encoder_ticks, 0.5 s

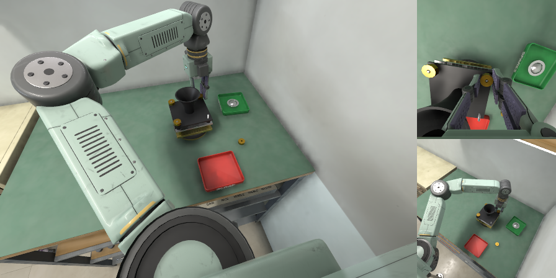R joints -33 111 89 89 69 91 -68, 754 -127 118, 0 0 -100, 21 -98 0, 24. Torso joints 597. Base. Head -15 52. Camera 229 -20 520, 60 -16 -79, -26 -96 0
1671,3309,3063,3062,2834,3084,1269,24,597,0,0,2048,1875,2638

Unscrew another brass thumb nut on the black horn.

1671,3315,3069,3063,2830,3078,539,15,598,0,0,2048,1875,2638
